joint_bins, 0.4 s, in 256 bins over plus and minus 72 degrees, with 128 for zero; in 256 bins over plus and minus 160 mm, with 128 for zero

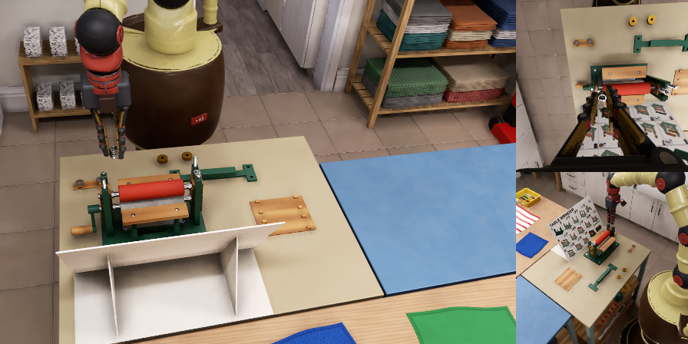R joints 44 16 26 81 0 58 -20, 474 -420 250, -1 1 -100, 40 91 1, 16. Torso joints 288. Base. Camera 1307 -782 1017, -53 51 -68, 62 78 11

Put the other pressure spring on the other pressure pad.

130 136 129 122 128 125 126 19 128 128 128 128
